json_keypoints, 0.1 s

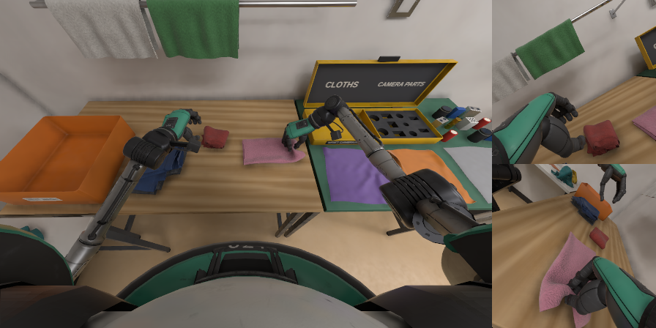R 521 -185 31, -1 2 -100, 0 100 2, 5, tips 14 30 125, 23 49 125, 3 50 126, -12 47 121, -27 49 109. L 492 165 169, 49 -20 -85, -87 1 -50, 37, tips 15 -21 124, 21 -73 125, 4 -73 125, -13 -73 122, -27 -75 110. Base. Head 0 54. Camera 94 0 570, 54 0 -84, 0 -100 0
{"right": {"points": [521.8, -187.8, 151.1, 521.0, -197.8, 30.9, 521.1, -173.1, 31.4], "thumb": [14.2, 29.7, 125.5], "index": [22.6, 48.6, 125.1], "middle": [3.3, 50.2, 125.5], "ring": [-12.2, 47.2, 121.4], "little": [-27.4, 48.8, 109.2]}, "left": {"points": [433.3, 188.6, 271.1, 466.8, 164.8, 154.8, 516.3, 164.3, 183.2], "thumb": [15.1, -20.6, 124.3], "index": [20.9, -72.7, 125.1], "middle": [3.9, -72.5, 125.1], "ring": [-12.6, -72.8, 121.8], "little": [-27.1, -74.6, 109.6]}, "base": [0.0, 0.0, 0.000], "head": [-0.001, 0.948]}

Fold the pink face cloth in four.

{"right": {"points": [521.9, -173.8, 167.2, 521.0, -187.6, 47.6, 521.1, -167.6, 47.0], "thumb": [18.1, 62.8, 113.5], "index": [18.7, 32.7, 118.1], "middle": [4.3, 41.2, 121.5], "little": [-27.4, 49.5, 109.1]}, "left": {"points": [433.2, 188.6, 271.1, 466.8, 164.9, 154.9, 516.2, 164.3, 183.2], "thumb": [14.9, -20.8, 123.9], "middle": [3.9, -72.4, 125.1], "little": [-27.1, -74.8, 109.6]}, "base": [0.1, 0.1, 0.000]}
